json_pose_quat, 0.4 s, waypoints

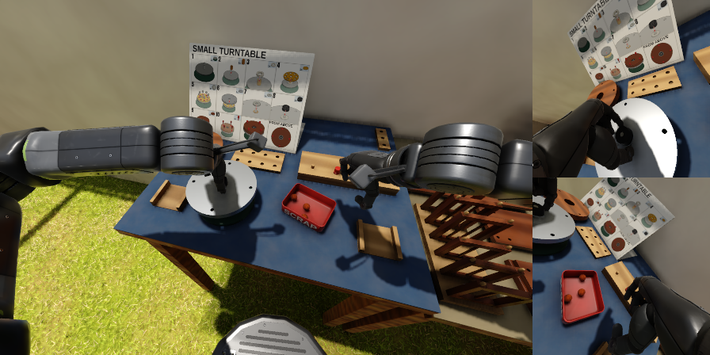R 441 -152 103, 1 0 -100, 96 29 1, 29, tips 16 17 107, 16 77 107, 6 44 74, -10 40 66, -22 39 60. L 456 157 91, 0 -2 -100, -95 -33 1, 25, tips 16 -19 124, 15 -74 125, 6 -43 74, -10 -41 66, -21 -39 59. Base. Head 6 40. Camera 156 8 465, 65 8 -76, 10 -100 -2
{"right": {"position": [0.441, -0.152, 0.103], "rotation": [0.002, 0.594, 0.805, 0.003], "gripper": 0.029, "thumb": [0.016, 0.017, 0.107], "index": [0.016, 0.077, 0.107], "middle": [0.006, 0.044, 0.074], "ring": [-0.010, 0.040, 0.066], "little": [-0.022, 0.039, 0.060]}, "left": {"position": [0.456, 0.157, 0.091], "rotation": [0.007, 0.814, -0.580, 0.004], "gripper": 0.025, "thumb": [0.016, -0.019, 0.124], "index": [0.015, -0.074, 0.125], "middle": [0.006, -0.043, 0.074], "ring": [-0.010, -0.041, 0.066], "little": [-0.021, -0.039, 0.059]}, "base": [0.000, 0.000, 0.000], "head": [0.099, 0.702]}

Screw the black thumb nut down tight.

{"right": {"rotation": [0.001, 0.594, 0.805, 0.004], "thumb": [0.016, 0.016, 0.106], "little": [-0.021, 0.039, 0.060]}, "left": {"position": [0.456, 0.157, 0.092], "rotation": [0.000, 0.859, -0.511, -0.002], "index": [0.016, -0.074, 0.125], "ring": [-0.010, -0.040, 0.066]}}
